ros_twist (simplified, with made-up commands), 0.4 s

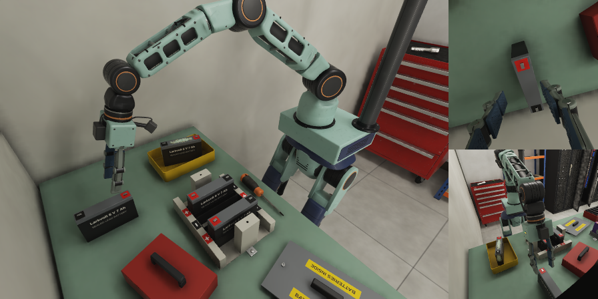R 732 -93 162, 32 1 -95, -4 100 0, 59. Base. Camera 747 485 636, -44 -66 -61, -83 55 0

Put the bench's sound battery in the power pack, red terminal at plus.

twist: {linear: {x: 0.024, y: 0.013, z: 0.001}, angular: {x: -0.01, y: 0.01, z: 0.01}}
gripper: {position: 0.059}
cmd_vel: {linear: {x: 0.000, y: 0.000}, angular: {z: 0.000}}
